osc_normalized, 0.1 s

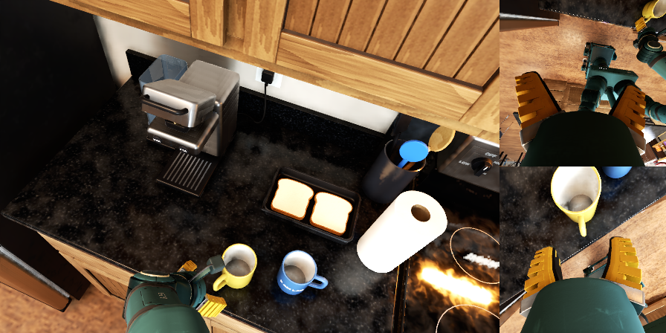R 471 -33 120, 43 -21 -88, -44 -90 0, 66. L 368 283 553, 0 0 -100, 0 -100 0, 87. Camera 309 -134 820, 56 14 -81, 36 -93 9

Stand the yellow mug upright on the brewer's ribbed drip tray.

[0.030, -0.013, -0.076, 0.000, 0.000, 0.000, 0.10, 0.000, 0.000, 0.000, 0.000, 0.000, 0.000, -1.00]
